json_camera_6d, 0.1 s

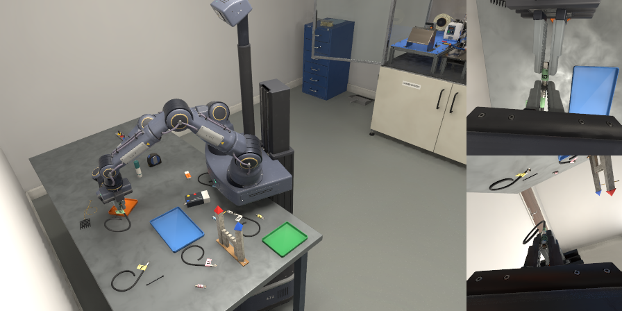R -472 196 1414, 56 46 -69, 78 -58 24, 12. L -452 206 1384, -2 75 66, 83 -36 43, 10. Base. Camera 1070, -8 -83 -55
{"right": {"position": [-0.472, 0.196, 1.414], "rotation": [0.289, 0.669, 0.685, 0.777, -0.582, 0.240], "gripper": 0.012}, "left": {"position": [-0.452, 0.206, 1.384], "rotation": [-0.560, -0.557, 0.613, 0.828, -0.357, 0.433], "gripper": 0.010}, "base": [0.000, 0.000, 0.000]}

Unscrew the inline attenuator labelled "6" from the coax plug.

{"right": {"position": [-0.473, 0.195, 1.415], "rotation": [-0.100, 0.860, 0.500, 0.828, -0.207, 0.521], "gripper": 0.000}, "left": {"position": [-0.452, 0.206, 1.384], "rotation": [-0.559, -0.557, 0.614, 0.829, -0.357, 0.430], "gripper": 0.000}, "base": [0.000, 0.000, 0.000]}
